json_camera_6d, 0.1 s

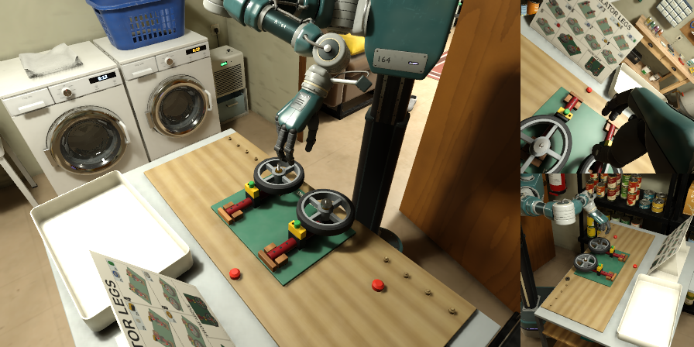R 89 -48 769, 5 77 64, -77 44 -47, 48, tips 15 15 124, 24 78 126, 6 79 126, -10 40 66, -21 39 59. Base. Camera 703, -5 -77 -64
{"arm": {"position": [0.089, -0.048, 0.769], "rotation": [0.637, 0.472, -0.609, -0.769, 0.437, -0.466], "gripper": 0.048, "thumb": [0.015, 0.015, 0.124], "index": [0.024, 0.078, 0.126], "middle": [0.006, 0.079, 0.126], "ring": [-0.010, 0.040, 0.066], "little": [-0.021, 0.039, 0.059]}, "base": [0.000, 0.000, 0.000]}

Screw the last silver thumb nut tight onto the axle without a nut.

{"arm": {"position": [0.053, -0.061, 0.802], "rotation": [0.738, 0.403, -0.542, -0.673, 0.494, -0.550], "gripper": 0.048, "thumb": [0.015, 0.015, 0.124], "index": [0.024, 0.078, 0.126], "middle": [0.006, 0.079, 0.126], "ring": [-0.010, 0.040, 0.066], "little": [-0.021, 0.039, 0.059]}, "base": [0.000, 0.000, 0.000]}
